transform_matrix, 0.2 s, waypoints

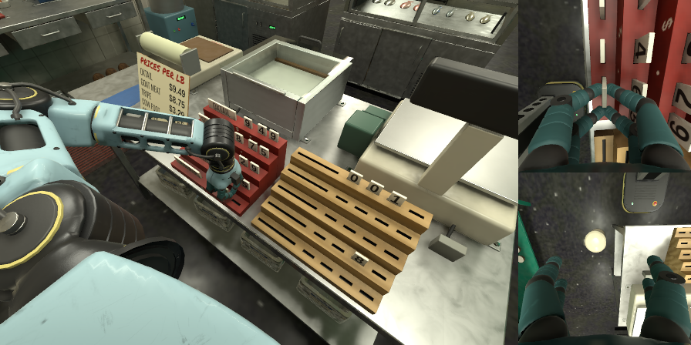R 375 -425 340, 0 0 -100, 0 100 0, 112, tips 19 -66 131, 19 66 131, -19 66 131, -19 -66 131. L 353 362 65, 11 14 -98, 99 -1 11, 0, tips 19 8 130, 19 -9 130, -19 -6 130, -19 5 130. Base. Head 39 50. Camera 112 48 598, 50 40 -77, 63 -78 0
right matrix: -1.000 0.000 -0.002 0.375 0.000 1.000 0.001 -0.425 0.002 0.001 -1.000 0.340; gripper: 0.112; thumb: 0.019 -0.066 0.131; index: 0.019 0.066 0.131; middle: -0.019 0.066 0.131; ring: -0.019 -0.066 0.131
left matrix: -0.009 0.994 0.105 0.353 0.990 -0.006 0.143 0.362 0.143 0.105 -0.984 0.065; gripper: 0.000; thumb: 0.019 0.008 0.130; index: 0.019 -0.009 0.130; middle: -0.019 -0.006 0.130; ring: -0.019 0.005 0.130
base: 0.000 0.000 0.000
head: 0.680 0.874

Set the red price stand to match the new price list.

left matrix: -0.014 0.997 0.076 0.354 0.992 0.005 0.123 0.362 0.122 0.077 -0.990 0.062; thumb: 0.019 -0.003 0.125; index: 0.019 0.011 0.120; middle: -0.019 0.011 0.121; ring: -0.019 -0.012 0.121
